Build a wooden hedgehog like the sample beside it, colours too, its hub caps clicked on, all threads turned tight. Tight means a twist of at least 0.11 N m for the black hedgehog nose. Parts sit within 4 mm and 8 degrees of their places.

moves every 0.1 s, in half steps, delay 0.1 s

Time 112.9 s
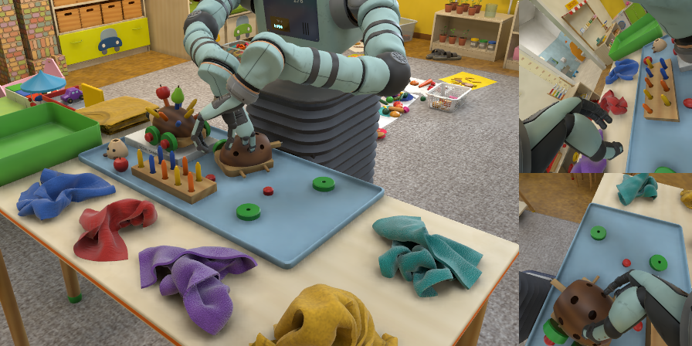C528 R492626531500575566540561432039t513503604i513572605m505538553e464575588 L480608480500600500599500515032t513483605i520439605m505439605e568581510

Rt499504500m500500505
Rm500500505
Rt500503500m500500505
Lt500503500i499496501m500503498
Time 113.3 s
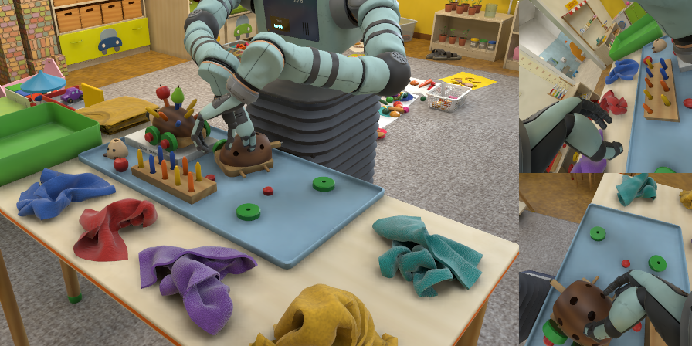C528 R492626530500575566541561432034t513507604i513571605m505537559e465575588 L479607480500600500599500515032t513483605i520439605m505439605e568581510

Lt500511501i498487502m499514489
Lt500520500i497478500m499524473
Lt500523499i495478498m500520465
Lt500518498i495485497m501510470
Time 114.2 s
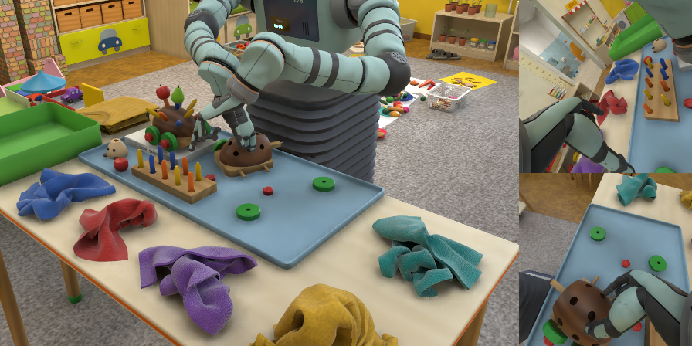C528 R492626530500575566540561432033t513508604i513570605m505537562e464575588 L480607480500600500599500515061t513510603i513411604m505463563e568581510

R486482504494504502500
R469468502485510504500
R449456503474514505500 L500500506
R425442505465520507500 L501498512500506500500
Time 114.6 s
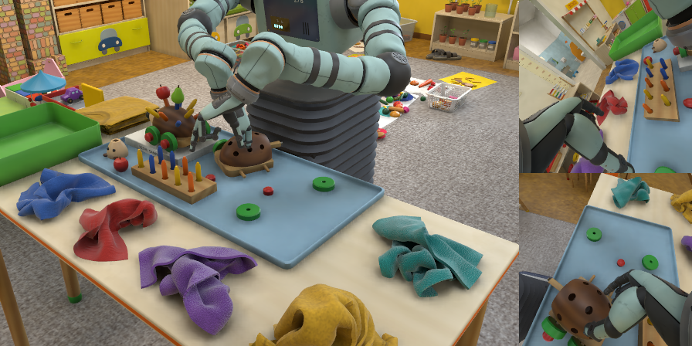C528 R489622530500579562537557427035t513506604i513572605m505537562e458574590 L480607480500600500599500515059t513509603i513412604m505463563e568581510

R408432505457526509500 L504498522502514499500
R400428505451530509500 L509502541506526500500
R400430505449530509500 L514506560509538502500
R408438505455526510500 L519508580513554501500e502518506
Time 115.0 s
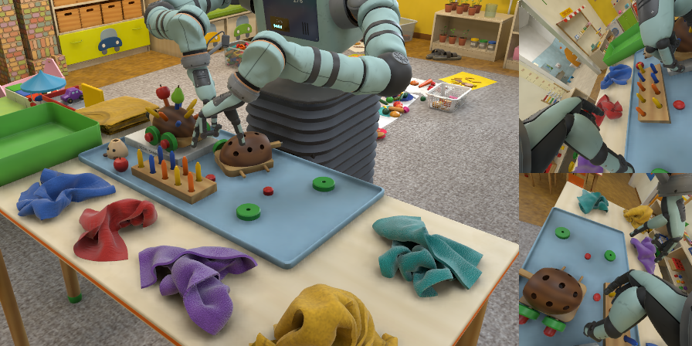C528 R470608529504594533518532407035t513506604i513572605m505537562e434571604 L480607485500600502600500505059t513509603i513412604m505463563e570582510

R422448504463522508500 L523512595515564500500
R445464502472516505500 L522516602516570500500
R464476503483510505500 L523518604516572498500
R482490503492506502500 L521518604516572500500
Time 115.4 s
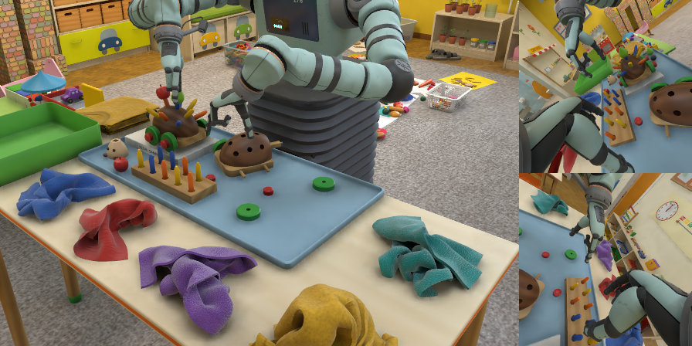C528 R453597529501600504501504400035t513506604i513572605m505537562e422570616 L485610504502599511592502461059t513509603i513412604m505463563e571586511

L520518602516572500500
L518524592516562500500
L514530579512552499500
R501500502 L511532559508538500500
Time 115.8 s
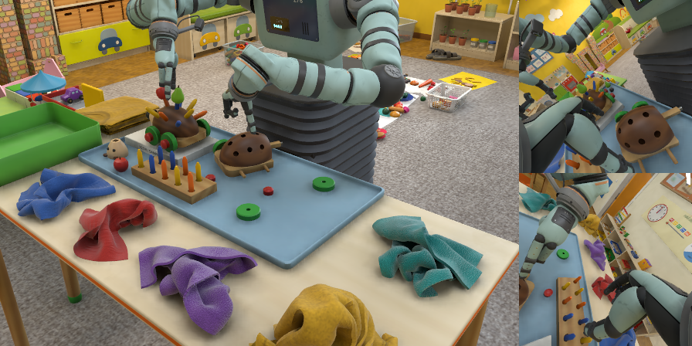C528 R450595529500600500498500400035t513506604i513572605m505537562e421570618 L490614526510598519561509421059t513509603i512412604m505463563e567590513

L506532540506524498500
L502528522504512499500
L501520510
L501512504
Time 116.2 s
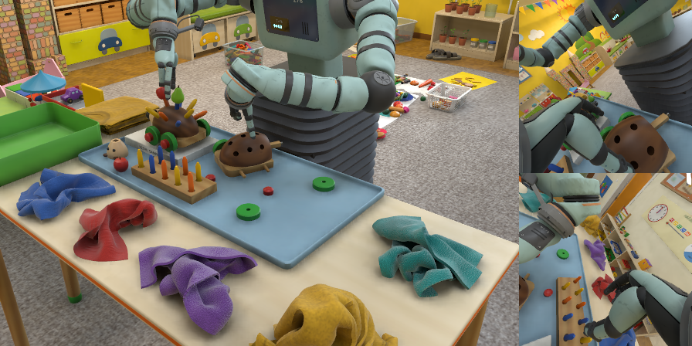C528 R450595529500600500498500400035t513506604i513572605m505537562e421570618 L491620535515597521544513411059t513509603i512412604m505463563e564593515

hold
hold
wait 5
L500502500
hold
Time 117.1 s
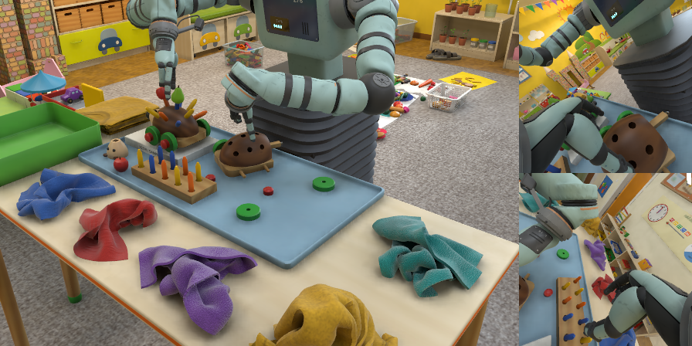C528 R450595529500600501498501400035t513506604i513572605m505537562e421570618 L491622535515597521544513411059t513509603i512412604m505463563e564594515

hold
hold
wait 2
L502508506
L500518508
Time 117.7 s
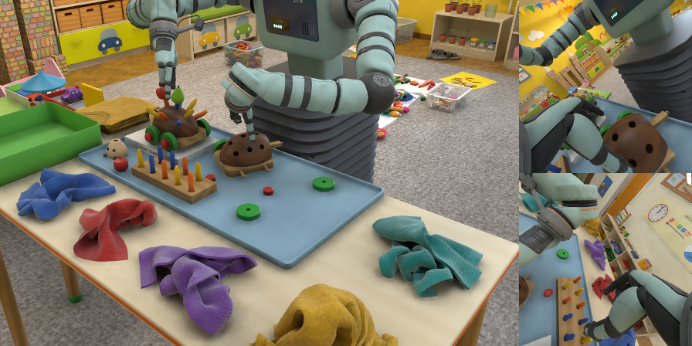C528 R450595529500600501498501400035t513506604i513572605m505537562e421570618 L491622535515597521544513411059t513509603i512412604m505463563e563594515

L500530508
L500534508
L500528506e495520512
L499518504
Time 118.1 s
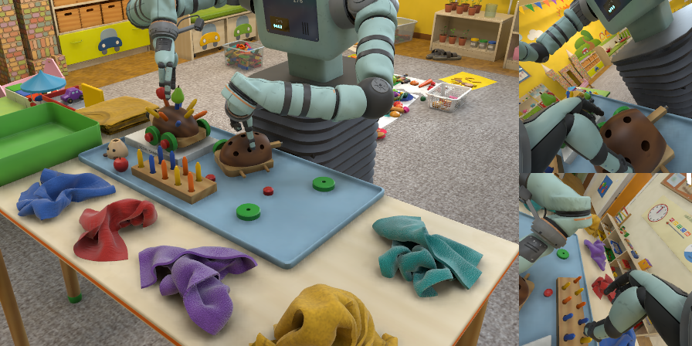C528 R450595529500600501498501400035t513506604i513572605m505537562e421570618 L491628536515597521544513411059t513509603i512412604m505463563e564597517

L501510504
hold
hold
L501502502
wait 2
